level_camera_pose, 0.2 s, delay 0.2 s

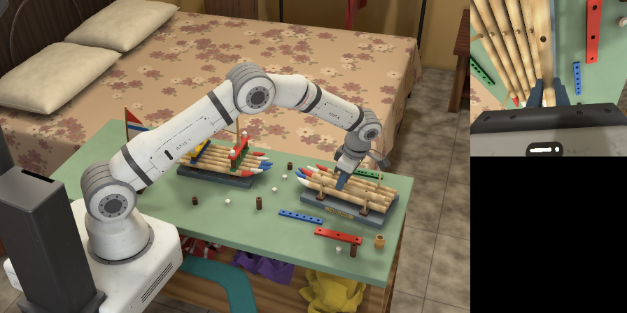R 249 1045 1265, -20 97 13, -54 0 -84, 19. Camera 1154, -3 59 80, 100 6 0
R562761566480597513446500416019

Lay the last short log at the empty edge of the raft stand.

R562769566480597513446500416000
